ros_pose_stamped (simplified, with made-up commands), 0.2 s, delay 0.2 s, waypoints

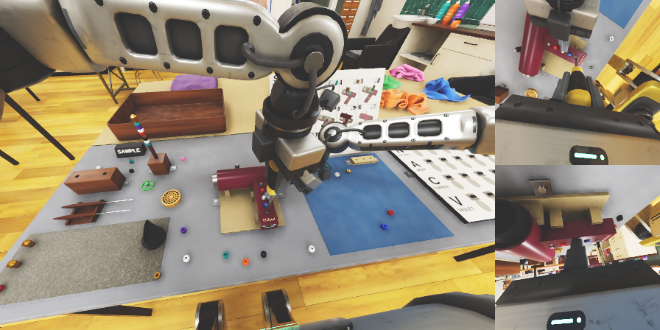R 355 -106 74, -18 69 -70, -97 -25 -1, 0. L 303 -90 207, 1 0 -100, -97 -24 -1, 29. Base. Head -8 47. Camera 118 -11 455, 68 -9 -73, -13 -99 0
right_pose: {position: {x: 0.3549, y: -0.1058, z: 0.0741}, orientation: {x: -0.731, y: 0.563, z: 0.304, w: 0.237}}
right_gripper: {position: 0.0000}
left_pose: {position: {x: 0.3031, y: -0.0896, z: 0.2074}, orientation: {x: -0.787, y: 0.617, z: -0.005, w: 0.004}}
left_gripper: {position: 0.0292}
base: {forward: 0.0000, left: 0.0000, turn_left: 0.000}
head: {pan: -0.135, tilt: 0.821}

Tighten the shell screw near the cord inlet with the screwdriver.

right_pose: {position: {x: 0.3548, y: -0.1058, z: 0.0712}, orientation: {x: -0.732, y: 0.563, z: 0.303, w: 0.234}}
left_pose: {position: {x: 0.3038, y: -0.0856, z: 0.2033}, orientation: {x: -0.563, y: 0.827, z: -0.001, w: -0.002}}
left_gripper: {position: 0.0195}
base: {forward: 0.0001, left: 0.0000, turn_left: 0.000}
head: {pan: -0.150, tilt: 0.821}
